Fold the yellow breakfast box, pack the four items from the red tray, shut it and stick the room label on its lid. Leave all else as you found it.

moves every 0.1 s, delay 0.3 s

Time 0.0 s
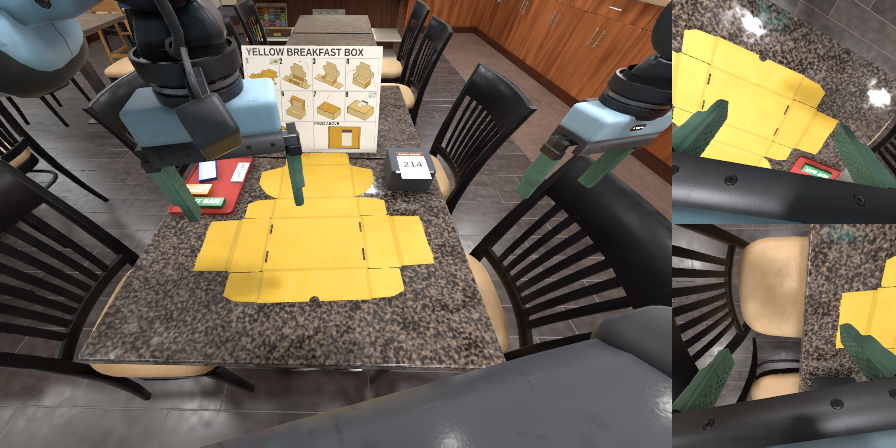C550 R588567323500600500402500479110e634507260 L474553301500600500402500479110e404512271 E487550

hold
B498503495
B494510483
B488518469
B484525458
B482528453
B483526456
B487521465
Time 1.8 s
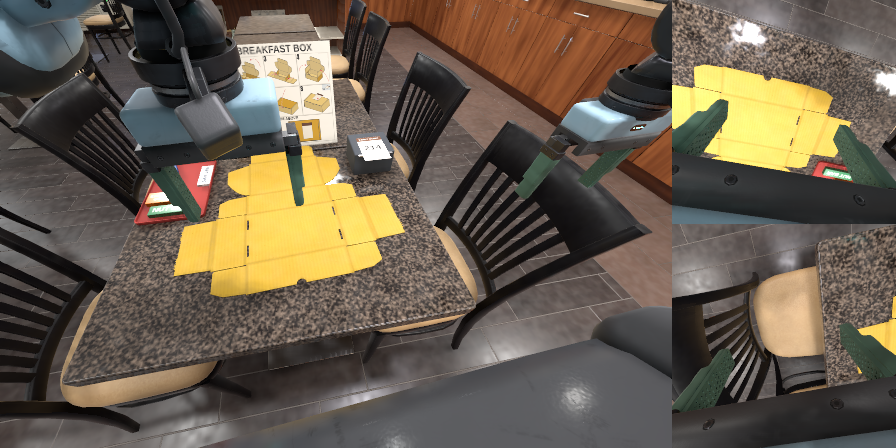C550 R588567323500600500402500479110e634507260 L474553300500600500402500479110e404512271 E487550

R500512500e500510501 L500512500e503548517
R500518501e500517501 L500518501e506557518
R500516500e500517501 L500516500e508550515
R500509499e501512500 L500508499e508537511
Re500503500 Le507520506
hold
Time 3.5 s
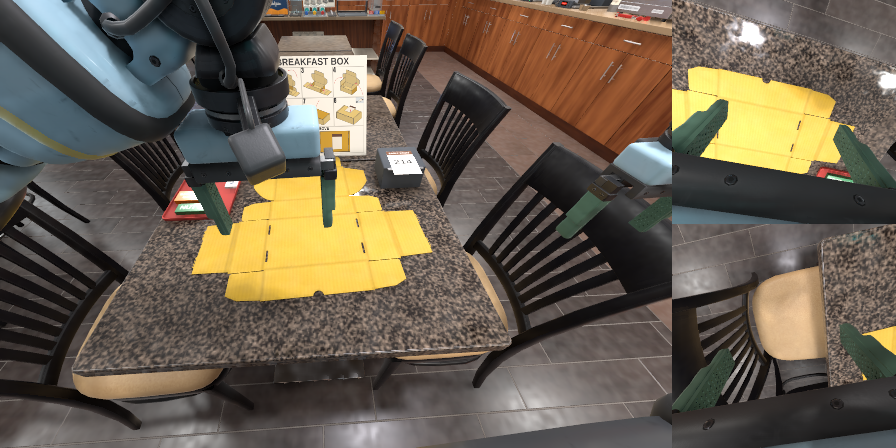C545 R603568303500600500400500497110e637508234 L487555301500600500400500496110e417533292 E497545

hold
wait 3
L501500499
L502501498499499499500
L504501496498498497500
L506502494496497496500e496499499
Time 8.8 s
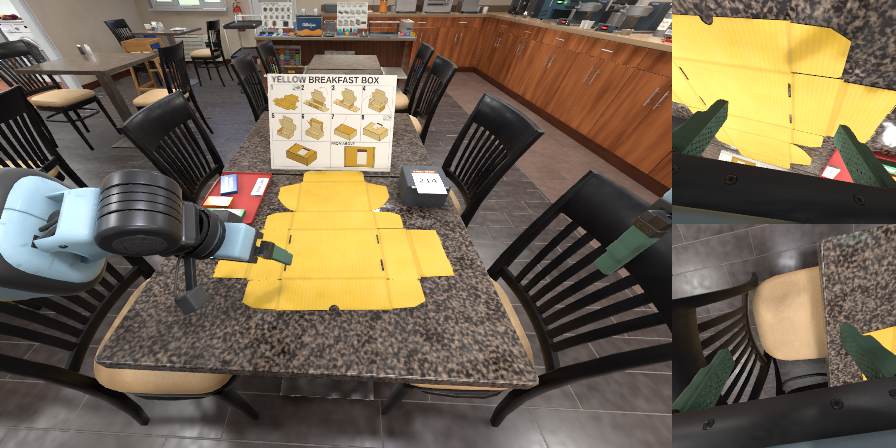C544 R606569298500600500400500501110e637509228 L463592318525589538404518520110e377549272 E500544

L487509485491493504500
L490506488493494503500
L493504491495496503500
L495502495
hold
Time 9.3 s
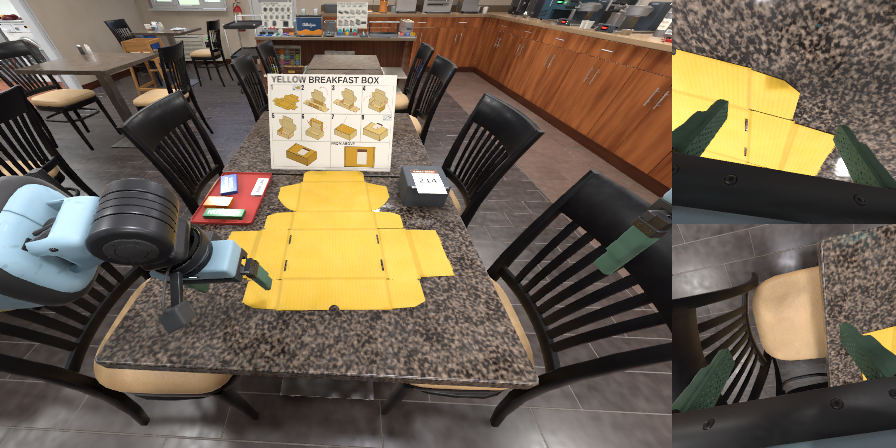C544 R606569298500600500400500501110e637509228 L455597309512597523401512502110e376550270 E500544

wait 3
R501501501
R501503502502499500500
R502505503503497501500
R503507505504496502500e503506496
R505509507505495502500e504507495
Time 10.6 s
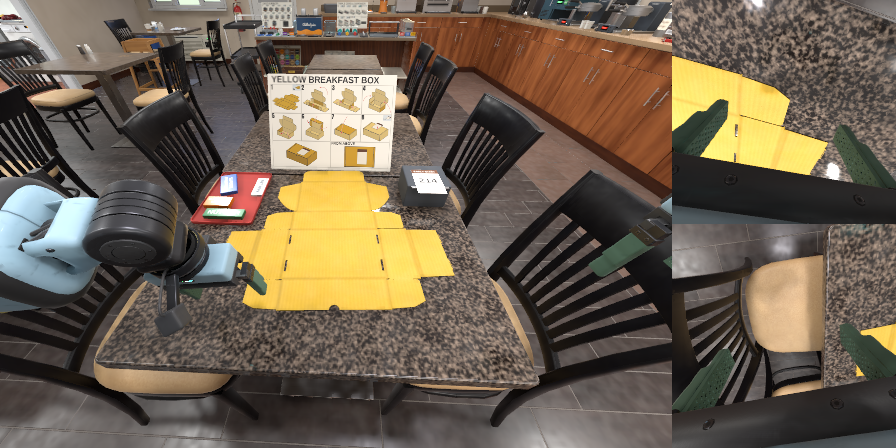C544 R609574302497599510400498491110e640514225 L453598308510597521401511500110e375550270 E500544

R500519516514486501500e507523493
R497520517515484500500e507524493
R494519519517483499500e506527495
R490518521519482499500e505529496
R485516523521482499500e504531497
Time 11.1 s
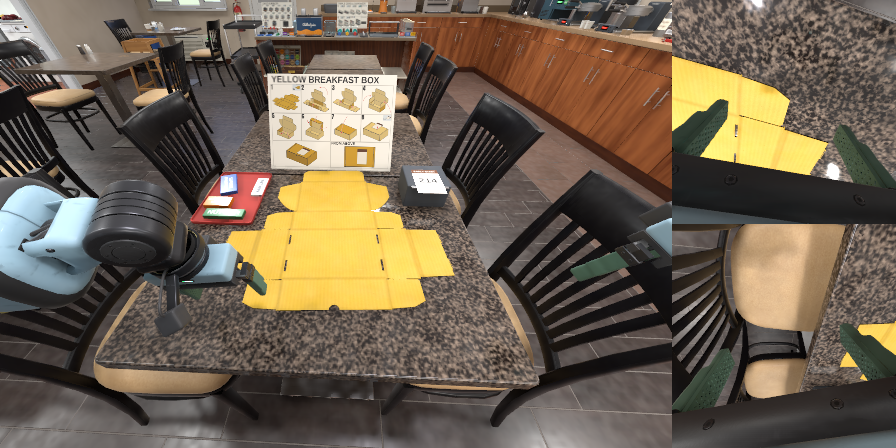C544 R610584310489594531405500467110e644525221 L453598308510597521401511500110e375549270 E500544

R480512524523481498500e503534497 L500500500
R474509523525479496500
R468503524527479495500
R467495524529480494500e498531505
R472483524530483492500e498521505
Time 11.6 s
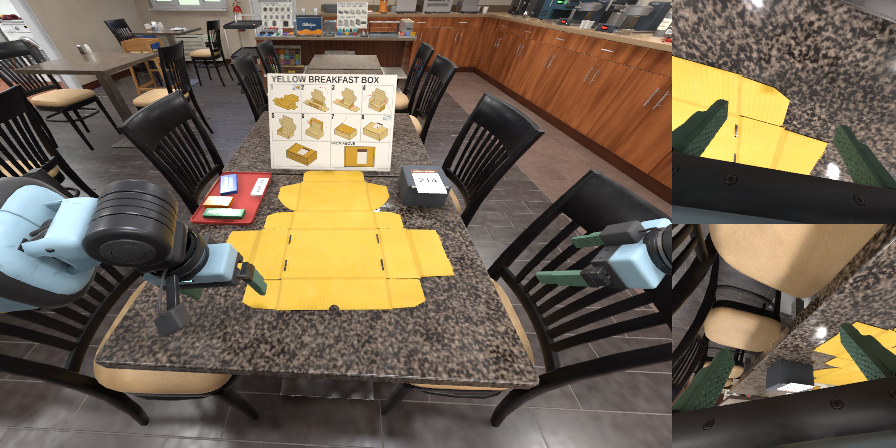C544 R602592322476577559423522440110e646543220 L453598308510597521401511500110e375550270 E500544

R476472522531484489500e497516507
R476467518531485487500e497514507
R474464514533485485500e496513509
R470462509534484484500e497512508
R465462502534482483500
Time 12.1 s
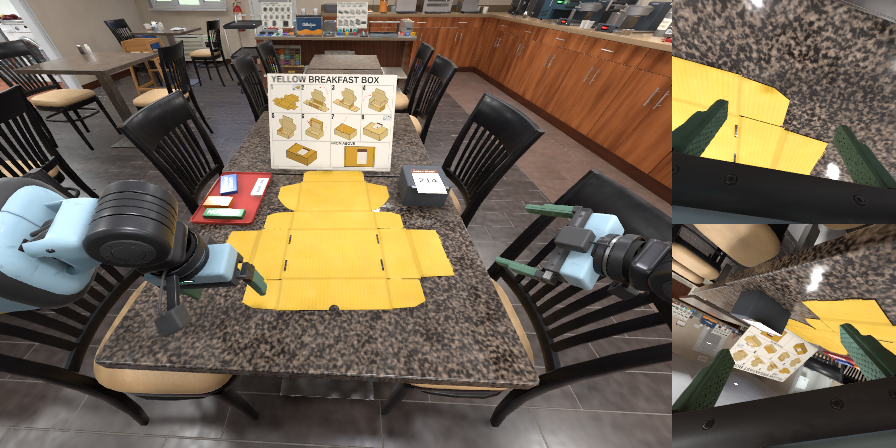C544 R587584335461542582453567443110e645556223 L453598308510597521401510500110e375550270 E500544

R461463496535482482500
R458465490536482481500
R456469483536482481500
R455473476537481481500e495509513
R454480470537480481500
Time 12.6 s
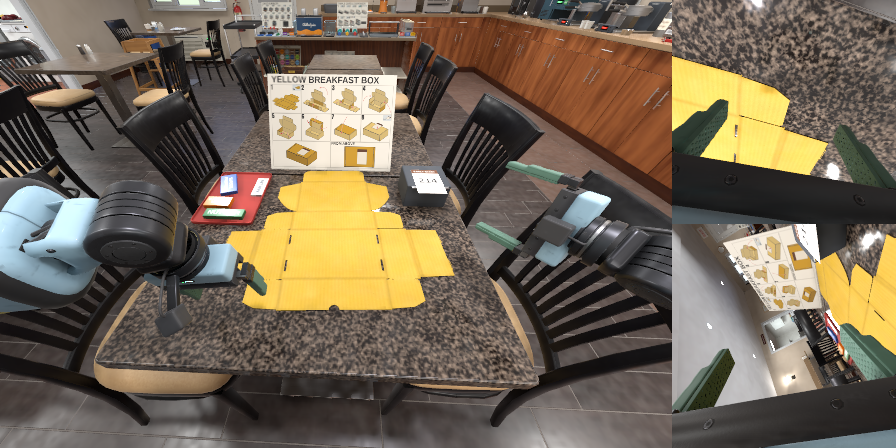C544 R568564337441504581494599491110e643562229 L453598308510597521401510500110e375550270 E500544

R454487466536480481500
R456492462537480481500
R458500459537479480500
R462508459536479480500
R467514459536479481500
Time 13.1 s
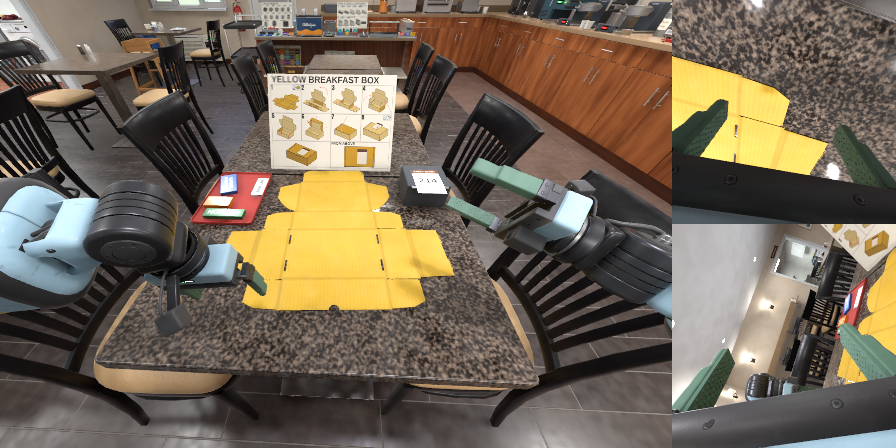C544 R543552322414485548520578560110e639566237 L453598308510597521401510500110e375550270 E500544

R472521461535479481500
R478526464534479481500
R484530468534479480500
R490534473533479480500e493494518
R495536479531480480500e492493518
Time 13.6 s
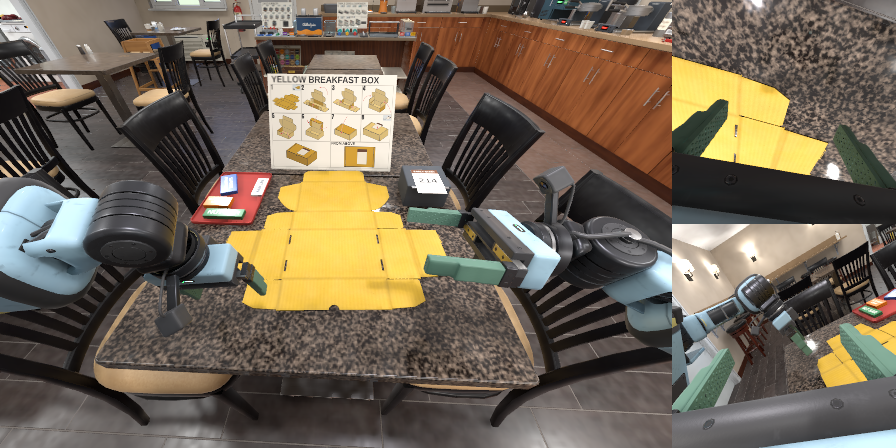C544 R524560300400503505505514599110e635567247 L453598308510597521401510500110e375550270 E500544

R500536485529481481500e491494517
R504535490528481481500e492493516
R508534496526481480500e493492516
R512531501525482480500e492491516
R514528506524484481500e492492514
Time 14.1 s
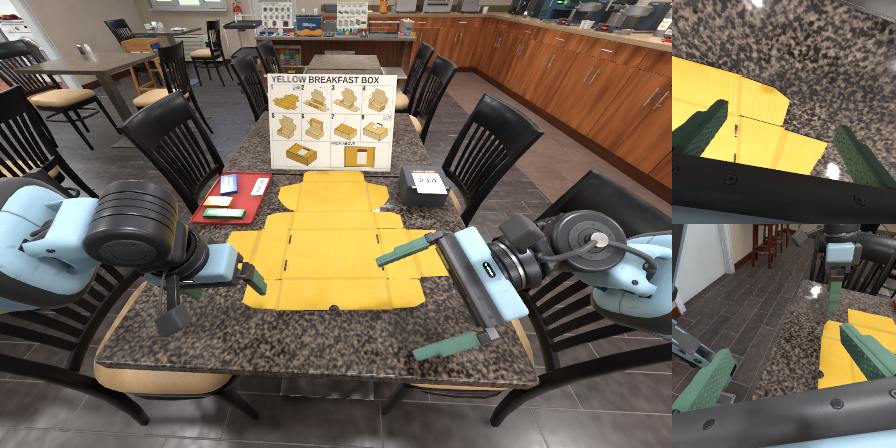C544 R520579287412544481463462585110e631564256 L453598308510597521401510500110e375550270 E500544

R515524509522485482500e492492513
R517520513520486482500e493491512
R517516515519487482500e493491512
R517513516518488483500e493491511
R517509517516490484500
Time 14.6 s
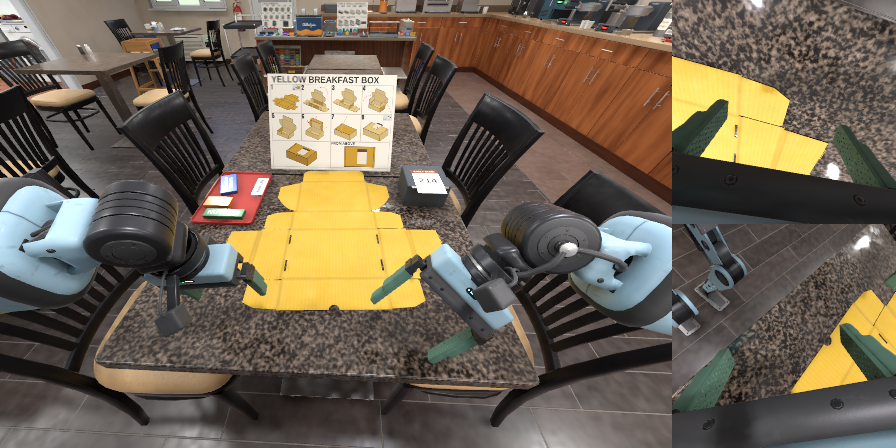C544 R527594290441579485425453546110e627560264 L453598308510597521401510500110e375550270 E500544

R516506517514491486500
R514504516513492487500
R513502515512493488500
R512499514510494489500
R510499512509495490500
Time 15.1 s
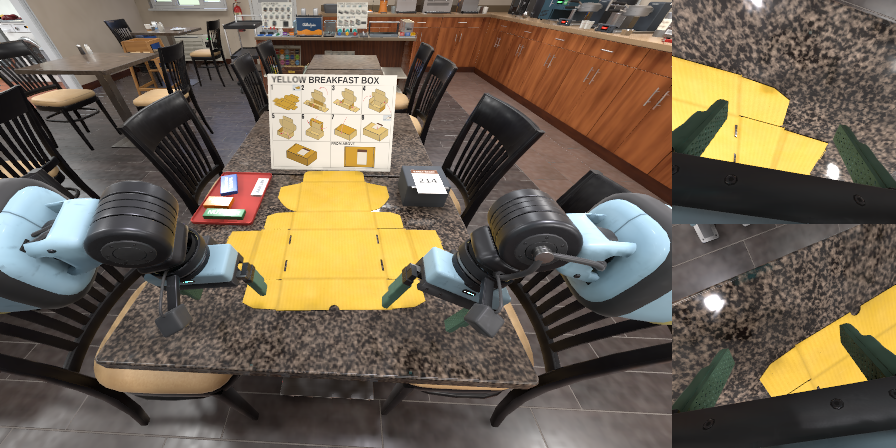C544 R536600299469595503406469516110e624556268 L453598308510597521401510500110e375550270 E500544

R508499510507496492500
R507498508506497494500
R505498507504498495500
R504499504503499496500
R502499502
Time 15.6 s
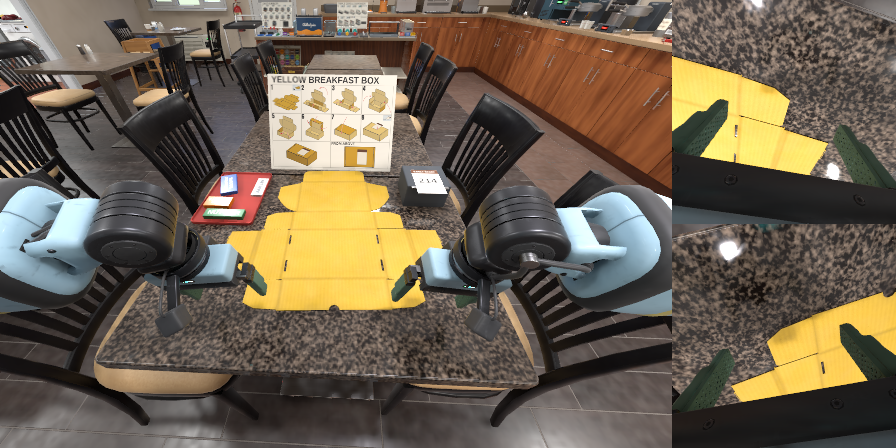C544 R542600305486597517401485502110e622554271 L453598308510597521401511500110e375550270 E500544

hold
R500500501
hold
hold
R501510516491499500460 L503511517490501500460
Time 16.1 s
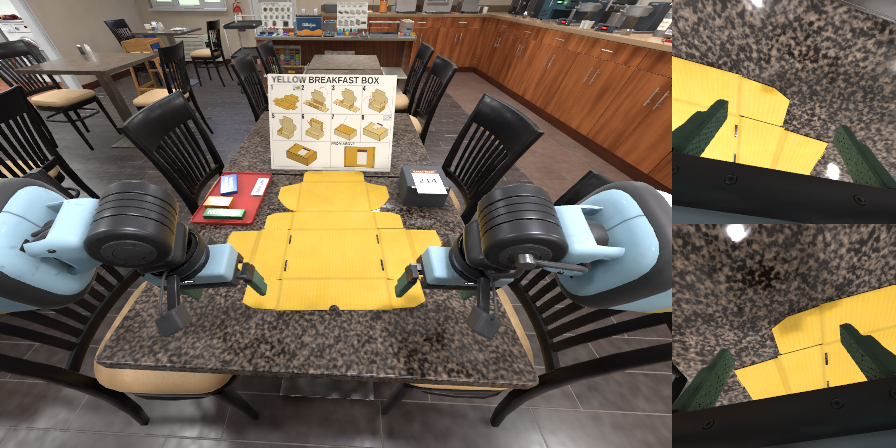C544 R543599307490597521401490500110e622553271 L453598308510597521401511500110e375550270 E500544

R502519532482498500460 L505523533481502500460
R500527529484498500460 L506530529484501500460
R498528514492499500460 L505529514492500500460
R498518502498499500463 L502518503498500500466
R499506500500500500500 L501506500
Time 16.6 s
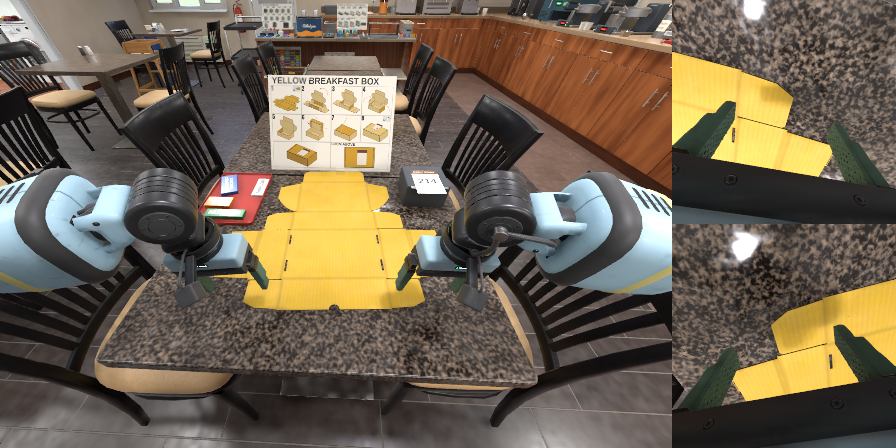C544 R544605316489599504401489500084e616556276 L455605317510599504401510500082e383553277 E500544

L500501500
hold
R500500500 L500501500500500500500
R500505500 L500504500
R500510500 L500509500
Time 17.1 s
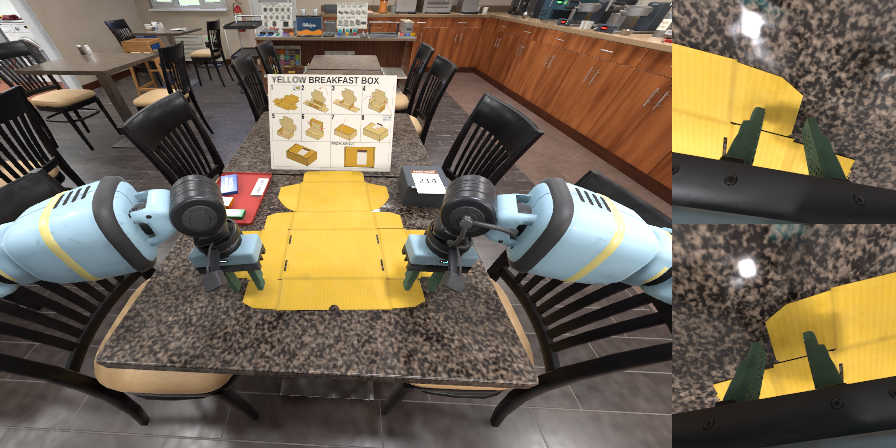C544 R543611318489599500401489500040e614558277 L456611319510599500401510500040e385556278 E500544

R500513500 L500513500
R500512500e500502500 L500513499
R500507500 L499509499
R500508500
hold
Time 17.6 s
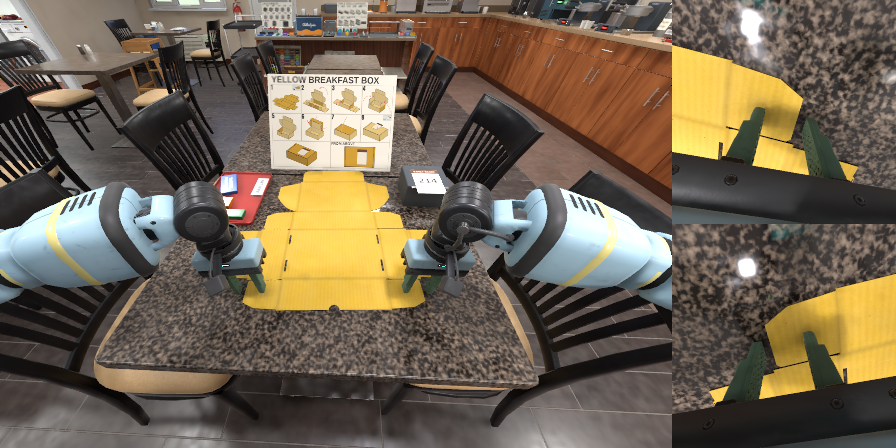C544 R543615318489599500401489500040e614559277 L456614319510599500401510500040e385558278 E500544

hold
R499507500 L501508499
R497506500 L502507499
R496505500 L504506499
R495504499 L505505499
